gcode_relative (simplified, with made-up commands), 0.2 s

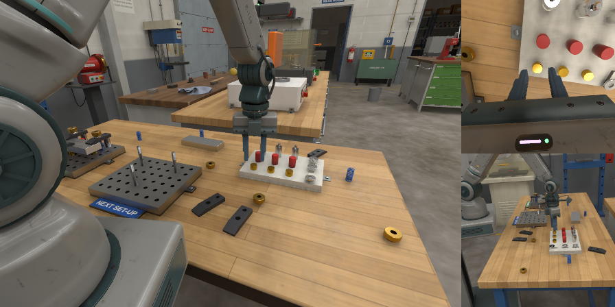R 486 -223 63, 0 -1 -100, 0 -100 1, 33. Base. Camera -71 -238 342, 89 13 -44, 13 -99 -3

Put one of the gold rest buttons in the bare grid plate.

G91 G1 X1.1 Y0.7 Z-14.4
